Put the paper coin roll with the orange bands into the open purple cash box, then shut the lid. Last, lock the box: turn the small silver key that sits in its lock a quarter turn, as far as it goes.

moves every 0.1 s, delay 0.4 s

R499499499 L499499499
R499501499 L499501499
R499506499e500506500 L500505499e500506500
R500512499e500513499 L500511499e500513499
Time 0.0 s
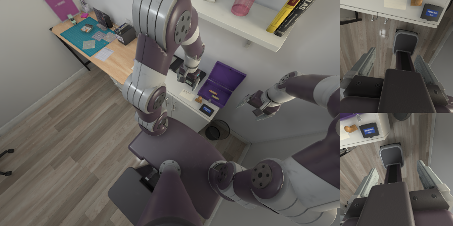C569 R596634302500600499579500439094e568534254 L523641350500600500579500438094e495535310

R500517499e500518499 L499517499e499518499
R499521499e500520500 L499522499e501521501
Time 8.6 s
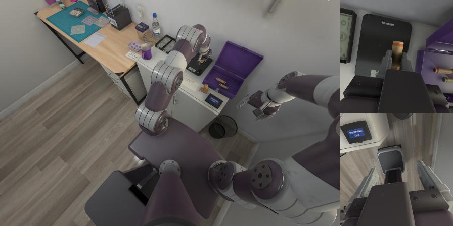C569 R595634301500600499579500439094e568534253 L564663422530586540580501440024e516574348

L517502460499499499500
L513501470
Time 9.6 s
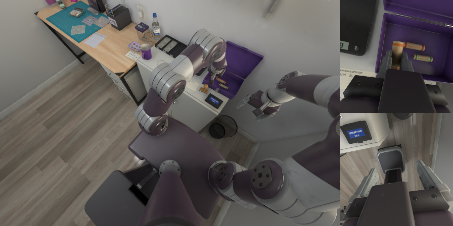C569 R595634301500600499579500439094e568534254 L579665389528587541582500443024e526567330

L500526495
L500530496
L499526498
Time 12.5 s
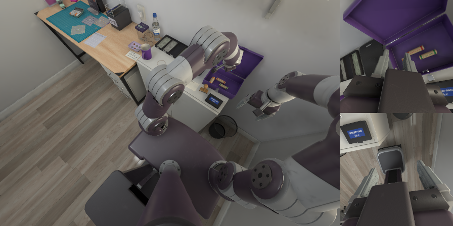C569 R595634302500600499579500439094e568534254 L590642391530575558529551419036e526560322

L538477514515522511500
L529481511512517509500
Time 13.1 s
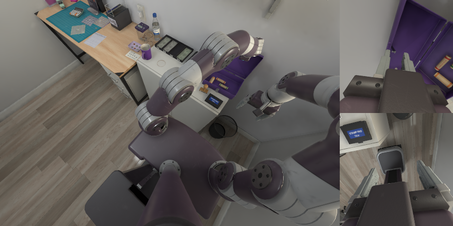C569 R595634301500600499579500439094e568534254 L614627400542564565472577442030e535566325

L499499500
hold
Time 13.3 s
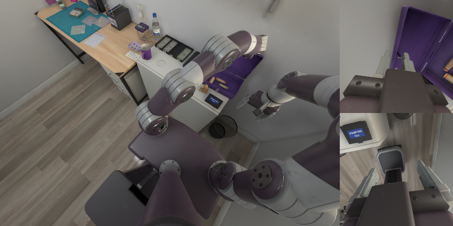C569 R595634301500600499579500439094e568534254 L618625401543562565465578448030e537568326

hold
hold
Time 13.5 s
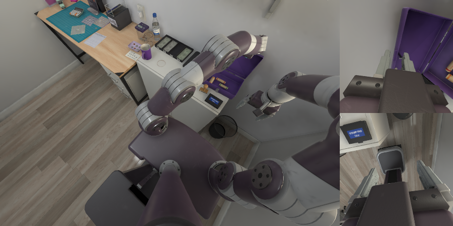C569 R595634301500600499579500439094e568534254 L618624401544561565465579449030e537569326

hold
L498499499
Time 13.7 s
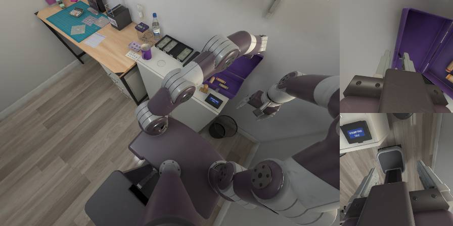C569 R595634301500600499579500439094e568534254 L618624401544561565466579449030e537569326

hold
L498499500
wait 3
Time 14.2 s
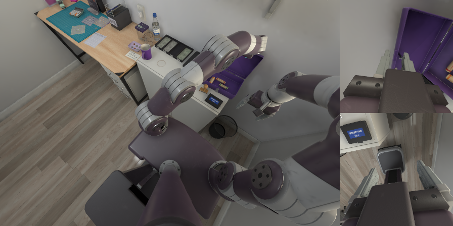C569 R595634301500600499579500439094e568534254 L618624401544561565466579449030e537569326

L504510506500501500500
L508520514500502500500
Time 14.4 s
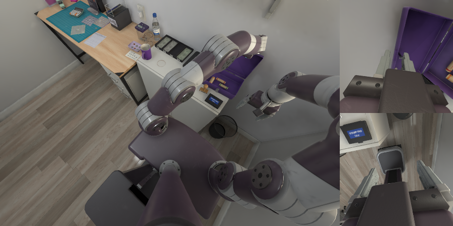C569 R595634301500600499579500439094e568534254 L618624401544561565466579449030e537568326

L510521517
L509517514
L504511506
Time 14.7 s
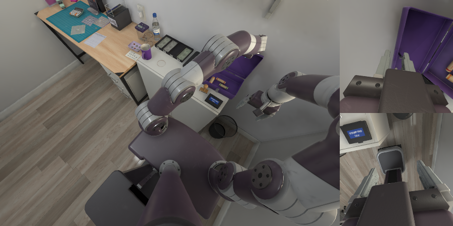C569 R595634301500600499579500439094e568534254 L618624401544561565466579449030e537568326

L498504498
L493498490
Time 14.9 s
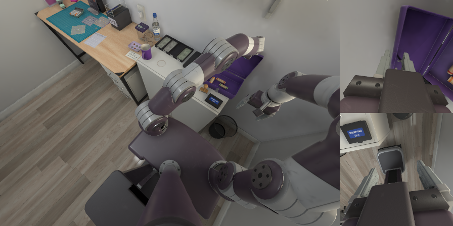C569 R595634302500600499579500439094e568534254 L620629405545562565465579449030e539574329

L488496484
L482495476
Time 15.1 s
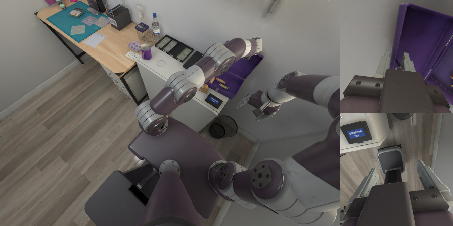C569 R595634301500600499579500439094e568534253 L622633407545562564464578449030e541580331

L477494469
L474497464
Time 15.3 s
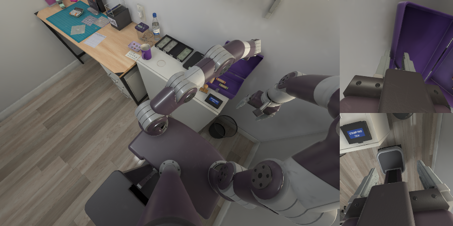C569 R595634301500600499579500439094e567534253 L622634408545562564465579450030e541581331

L472500462499500501504e482474478
L472506461
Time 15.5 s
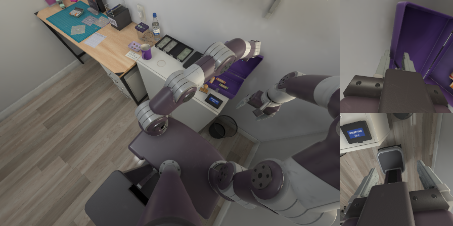C569 R595634301500600499579500439094e568534254 L619633403546561565465579450031e538572327

L474510464500500500510
L480511473
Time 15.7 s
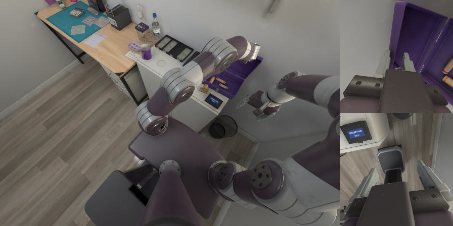C569 R595634301499600499579500439094e568534254 L615632398546561565465579450030e536569325

L485510481499500501503
L486517482
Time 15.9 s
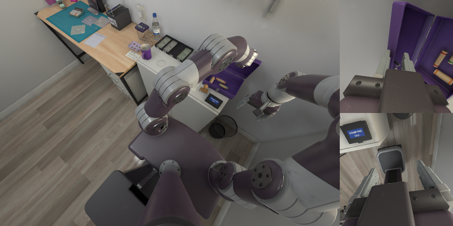C569 R595634301499600499579500439094e568534254 L610632390546561565465579450034e532563320

L486526480
L485533480
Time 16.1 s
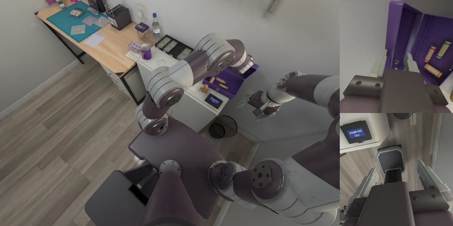C569 R595634302499600499579500439094e568534254 L604634382546561565465579450044e527561315

L487536482
L489536485
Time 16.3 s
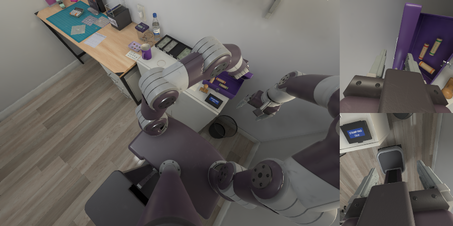C569 R595634302499600499579500439094e568534254 L601637378546562564464579450047e525561313

L491532489
L492526492
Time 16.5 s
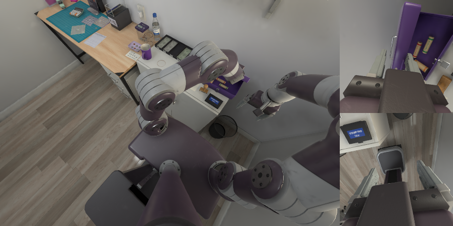C569 R595634302499600499579500439094e568534254 L598643373545562564464578450047e524564311

L492520493
L494515496
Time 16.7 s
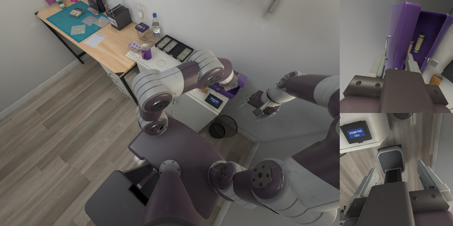C569 R595634302500600499579500439094e568534254 L595653368545562564464578450047e523572309

L496511498
L498506499
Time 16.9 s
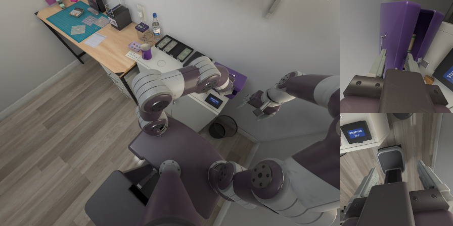C569 R595634302500600499579500439094e568534254 L593659367545562564464579450047e523574308

hold
hold
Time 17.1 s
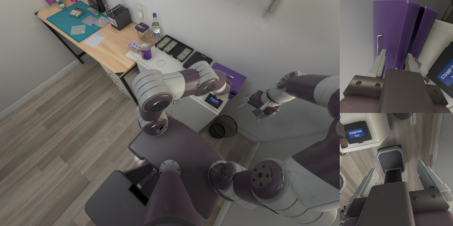C569 R595634302500600499579500439094e568534254 L592664365545562564464578450047e523577308

hold
Re500500500 L495499494500500500497e500496498
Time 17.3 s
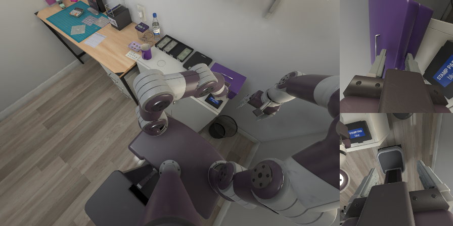C569 R595634302500600499579500439094e568534254 L591667365545562564464579450047e523579308

L490497491500499500500
L486486500501497500500
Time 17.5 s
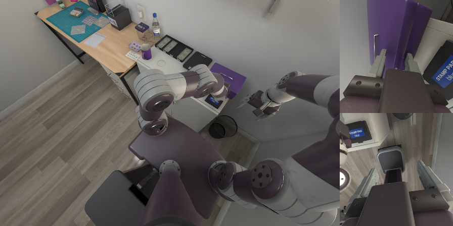C569 R595634302500600499579500439094e568534254 L591667365545562564464579450047e523580308

R498500502501500499493 L481475512500495500500
R494505513502499496500 L473466522500492500500
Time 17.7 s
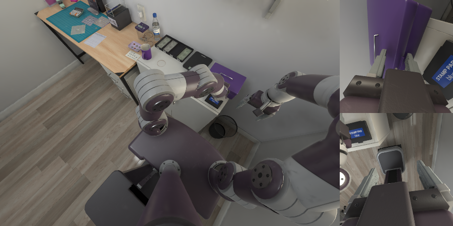C569 R595634302500600499579500439094e568534254 L591667365545562564464578450047e523580308

R489511524503498493490 L467462528500490500500
R486516534505498490500 L460466532500488500500
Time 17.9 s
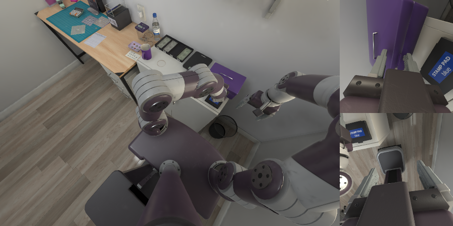C569 R595634302499600499579500439094e568534254 L588666363545562565465579449044e522578307

R484519540506497488490 L455473534500487500503
R483521542507497488500 L451480535500486500500
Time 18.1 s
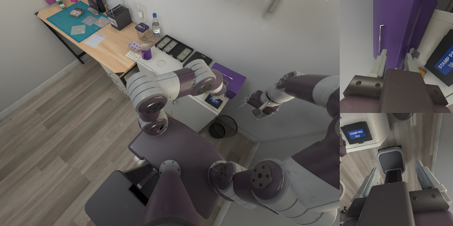C569 R595634303501600500579499439087e568534254 L584660367542562567467579448044e519574307

R483521542507497488490 L449485535500485501500
R484522542507497487500 L449487534501485501500
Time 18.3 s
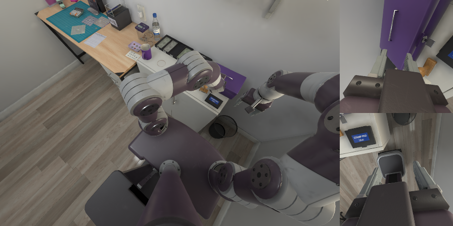C569 R593638309507600502580496440077e567536257 L576652373537562570471579445044e515568308

R484523541508497487490 L449487534501486500500
R484524540508496488500 L448487534500486500500
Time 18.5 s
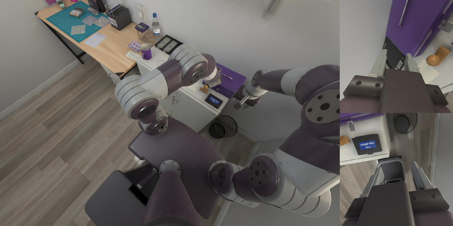C569 R589642318516598506581490442067e565538263 L566647380530562573477579443047e510563309

R484524540507496488490 L448487533500485501503
R485525539507497487500 L450488531500486501500
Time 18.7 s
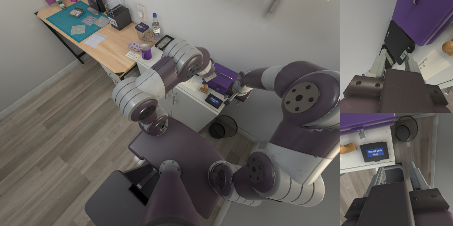C569 R586647327525596511581485443057e563542270 L555644388522562575483578440047e507560310

R487524536507497488495 L455489528501487501500
R489519529506497490500 L468492520501490500500
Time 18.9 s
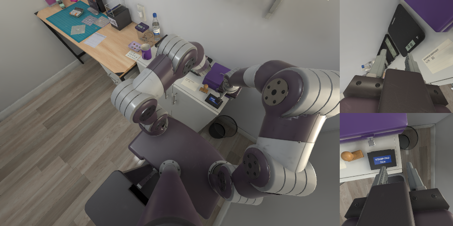C569 R583653336534592517580481444047e559547277 L544641395515562577489579439047e503559312

R492513520505498493500 L481494511500494500500
R496506509 L492496504
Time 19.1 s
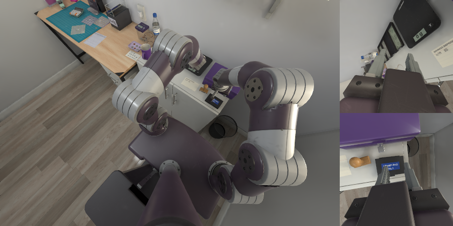C569 R579658345542588522580475445037e556554284 L533639403506562578496578438050e500557314

R499501502502499499500 L498498500
R501499499
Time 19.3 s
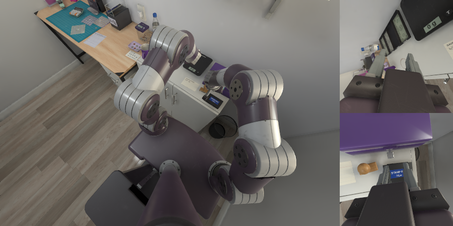C569 R577664353549583526578471445032e552562289 L524637408499562579501579438050e498556317

hold
hold
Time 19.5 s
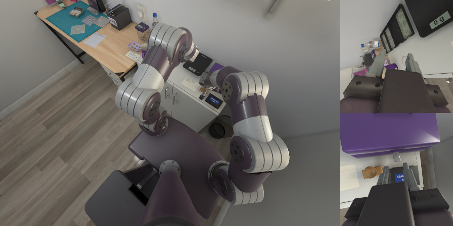C569 R575666356552580529578469445032e549568292 L521636410497562578503578438050e497556318

hold
hold
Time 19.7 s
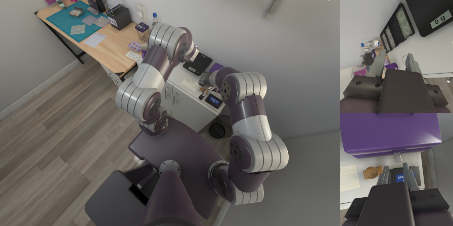C569 R575666357552580530578469445032e548569293 L521636411496562578503578438050e497556318

R501499498 L501499498
hold
hold
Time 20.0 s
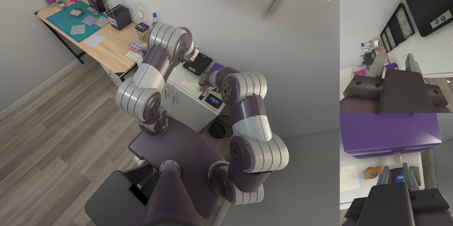C569 R575666357552580530578469445032e548569293 L521636411496562578503578438050e497556318

hold
R508510500500499500497
R516522502
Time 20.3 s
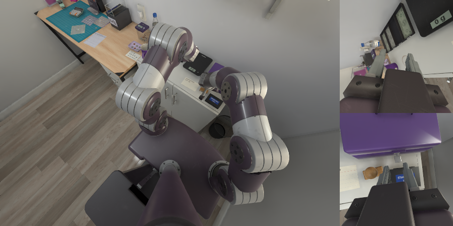C569 R575666357552580530578469445032e548569293 L521636411496562578503578438050e497556318

R517525504500499500500 L501499499
R515521505
R512517505
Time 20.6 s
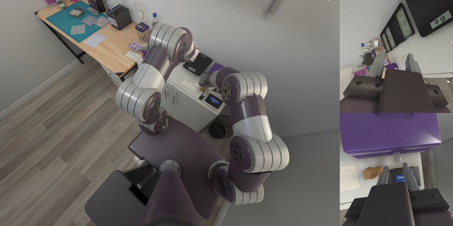C569 R575666357552580530578469445032e549569293 L521636411496562578503578438050e497556318

R510514504
R505508502501500500497
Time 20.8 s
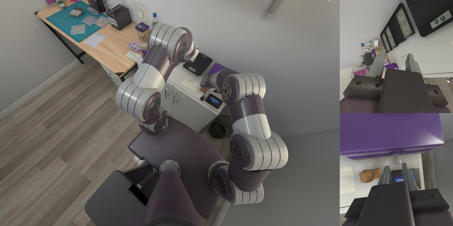C569 R579671357552580530578469446029e551572295 L521636411496562578503578438050e498556319

R502502500501500500471
hold
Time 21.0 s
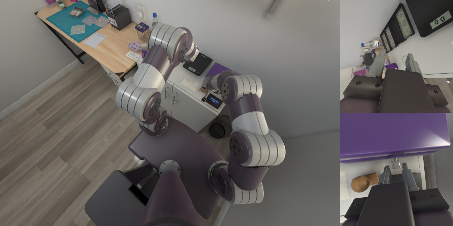C569 R582676359552580530579469447029e552576297 L521636411496562578503578438050e497556318

hold
hold
